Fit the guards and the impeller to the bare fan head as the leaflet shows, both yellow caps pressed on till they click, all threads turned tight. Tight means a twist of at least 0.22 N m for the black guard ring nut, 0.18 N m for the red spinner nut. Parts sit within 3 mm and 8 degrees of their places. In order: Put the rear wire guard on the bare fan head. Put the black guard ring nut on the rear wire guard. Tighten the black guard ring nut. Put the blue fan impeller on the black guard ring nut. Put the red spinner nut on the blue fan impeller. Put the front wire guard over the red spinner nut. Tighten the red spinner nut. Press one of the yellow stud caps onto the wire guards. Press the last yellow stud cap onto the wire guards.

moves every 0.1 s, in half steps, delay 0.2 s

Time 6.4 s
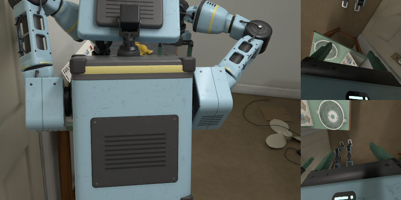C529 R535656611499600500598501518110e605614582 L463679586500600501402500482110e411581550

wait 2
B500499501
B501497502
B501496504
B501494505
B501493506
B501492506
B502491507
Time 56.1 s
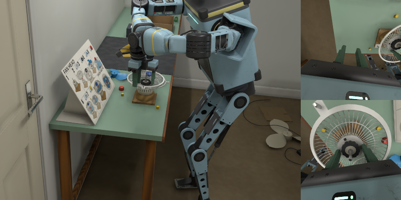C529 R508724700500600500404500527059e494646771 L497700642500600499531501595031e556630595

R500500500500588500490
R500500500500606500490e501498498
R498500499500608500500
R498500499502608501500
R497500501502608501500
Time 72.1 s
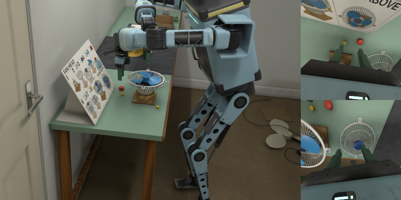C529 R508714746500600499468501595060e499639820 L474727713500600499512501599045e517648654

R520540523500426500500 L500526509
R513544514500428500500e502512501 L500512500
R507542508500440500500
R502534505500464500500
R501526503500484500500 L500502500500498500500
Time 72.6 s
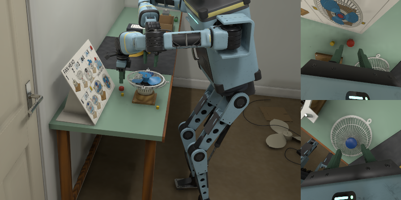C529 R514723754500600499414501551060e501643826 L475735721500600499510501599045e517654663

R500512500
hold
hold
hold
hold
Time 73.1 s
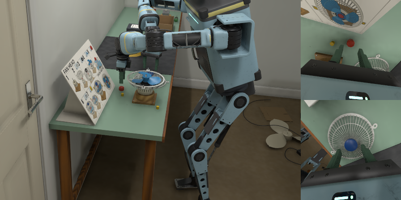C529 R514729754500600499407501536060e501645825 L475735721500600499509501600045e517654663

R498510499 L498508499
R497522496 L498520499
R499530497503500499500 L498534499502502501500
R500532500 L498542499
R500528500 L499538497
R500522500 L500532500
R500512500 L498524499
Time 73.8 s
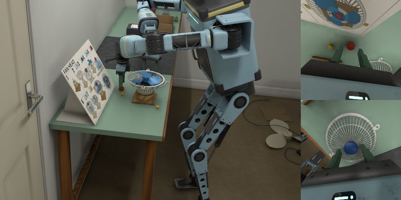C529 R514734754500600500407500536060e500649823 L474742721500600499510501599045e518658664

L500520500
R500500500 L500510500
L500504500
hold
R500500500500500500460
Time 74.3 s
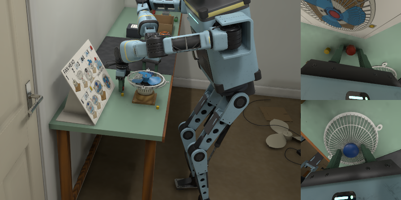C529 R514737754500600500407500536060e500651822 L474748721500600499510501599045e519662666

R500500500500500500460
R500500500500500500460
R500500500500500500490
R500500500500500500490 L500500500500500500460
R500500500500500500490 L500500500500500500460
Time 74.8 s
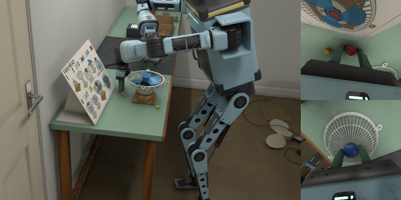C529 R514737754500600500407500536045e500651822 L474748720500600499510501599045e519662666

L500500500500500500463
hold
hold
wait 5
L500486500500498500500
L500468500500492500500
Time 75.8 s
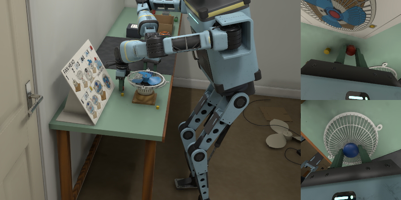C529 R514737754500600500407500536045e500651822 L474748720500600499510501599028e519662666

L500438500500476500500
L503416499500462500500e490440479
L507404495500452500500
L517402488499448497500
L531404478501448498500
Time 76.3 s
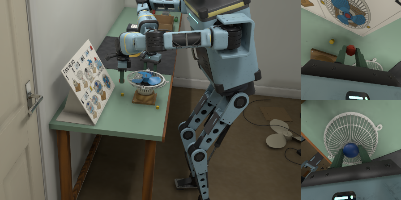C529 R514737754500600500407500536045e500651822 L475733721499600500489500599028e517653663

L546414467500448500500
L562430457499448497500
L573446450499448497500
L580462444501446498500
L583474443501446498500e530458428
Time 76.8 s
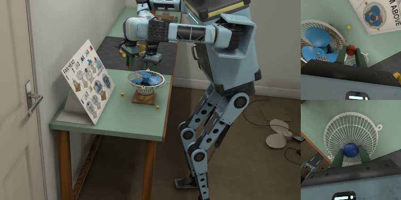C529 R514737754500600500407500536045e500651822 L487711713499600500443500582028e518636648

L580488444499450497500
L570500450499458497500
L544516471499472497500
L516526490
L503520499500496500500
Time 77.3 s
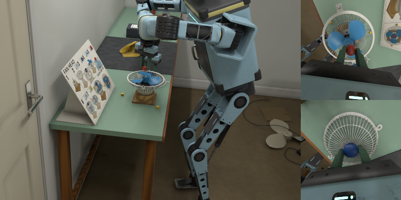C529 R514737754500600500407500536045e500651822 L507706699499600500413500550028e526626630

hold
L500502500500500500500
R500500500 L500500500
hold
hold
L498502499
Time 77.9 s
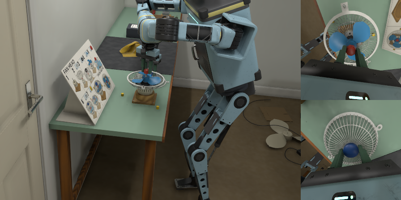C529 R514737754500600500407500536045e500651822 L508710698500600500412500547028e526628629

L498504499
L498508499
L500510500
L500512500
L500510500
L500510500
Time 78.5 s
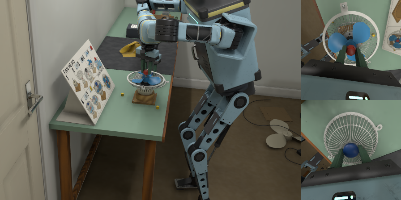C529 R514737754500600500407500536045e500651822 L507711698500600500412500547028e526629629

L500510500
L500510500
hold
L500500500
hold
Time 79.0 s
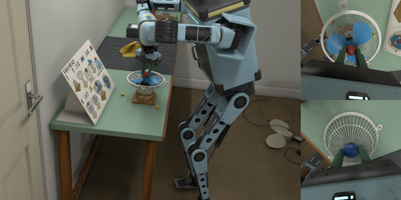C529 R514737754500600500407500536045e500651822 L507714698500600499412500547028e526630629

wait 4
L500500500500544500500
L500500500500588500500
L500500500500604500500
L500500500500606500500e500500500
L500500500500606500500
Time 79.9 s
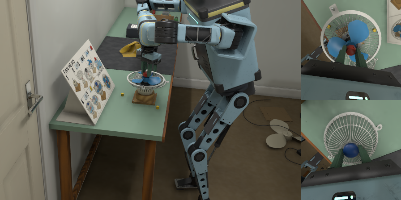C529 R514737754500600500407500536045e500651822 L507714698500600500431500572028e526631629

L500500500500606500500
L500500500500606500500e500500500
L500500500500606500500
L500500500500606500500
L500500500500606500500
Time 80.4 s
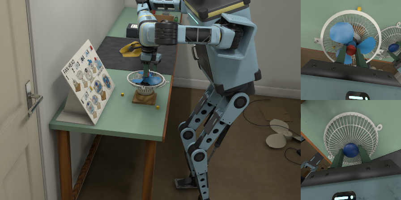C529 R514737754500600500407500536045e500651822 L507714698500600500523500597028e526632629

L500500500500606500500e500498500
L500500500500606500500
L500500500500606500500
L500500500500606500500
L500500500500606500500e500500500
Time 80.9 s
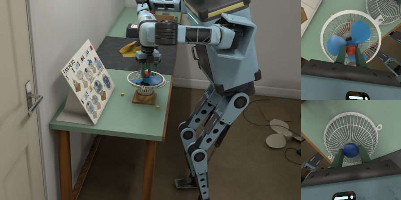C529 R514737754500600500407500536045e500651822 L507714698500600500594500534028e526632628

L500500500500606500500
L500500500500606500500
L500500500500606500500e500498500
L500500500500606500500
L500500500500606500500
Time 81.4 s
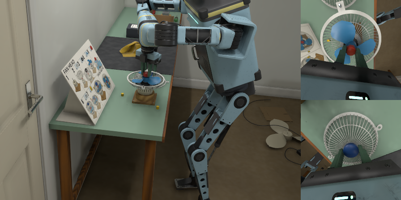C529 R514737754500600500407500536045e500651822 L507714698500600500580500440028e526633628

L499500502500606500500
L499500502500606500500e499498502
L499500502500606500500
L499500502500606500500
L499500502500606500500e500500500
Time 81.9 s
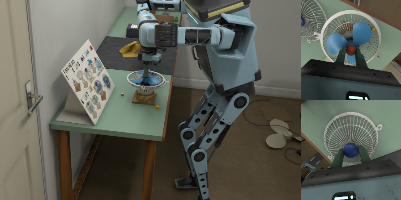C529 R514737754500600500407500536045e500651822 L507714698500600500494500400028e526633628

L500500500500600500514
L499500502500566500500
L500500500500530500500
L500500500500510500500
hold
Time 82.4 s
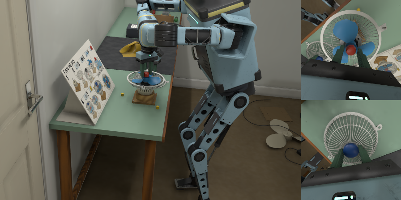C529 R514737754500600500407500536045e500651822 L507714698500600499420500441042e525634628

hold
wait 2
L500500500500454500500
L500500500500408500500e500494500
L500500500500390500500
L502500501500388500500
